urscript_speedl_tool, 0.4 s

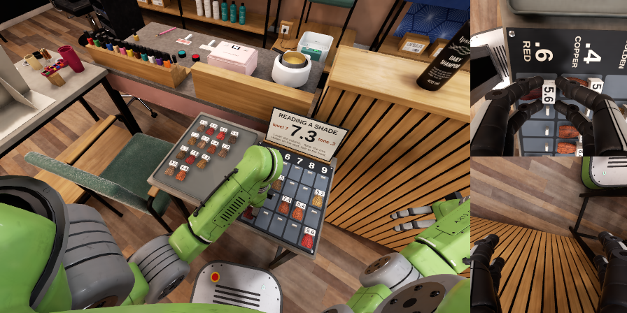R 553 613 158, 0 100 0, -98 0 18, 126, tips 18 -74 147, 18 74 147, -18 74 147, -18 -74 147. L 59 645 241, 0 100 0, 42 0 91, 14, tips 19 15 146, 18 -15 147, -18 -14 146, -18 15 146. Base. Head 10 56. Camera 688, 0 83 55, 100 0 0

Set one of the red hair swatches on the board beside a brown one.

speedl(in_tool([0.000, 0.000, 0.000, 0.00, 0.00, 0.00]), a=5) # right
rq_move(0) # right
set_thumb([0.000, 0.000, 0.000]) # right
set_index([0.000, 0.000, 0.000]) # right
set_middle([0.000, 0.000, 0.000]) # right
set_ring([0.000, 0.000, 0.000]) # right
speedl(in_tool([0.000, -0.003, 0.014, 0.00, -0.02, 0.00]), a=5) # left
rq_move(255) # left
set_thumb([0.000, 0.000, 0.000]) # left
set_index([0.000, 0.000, 0.000]) # left
set_middle([0.000, 0.000, 0.000]) # left
set_ring([0.000, 0.000, 0.000]) # left
set_base([0.000, 0.000, 0.000])
set_head([0.00, 0.00])
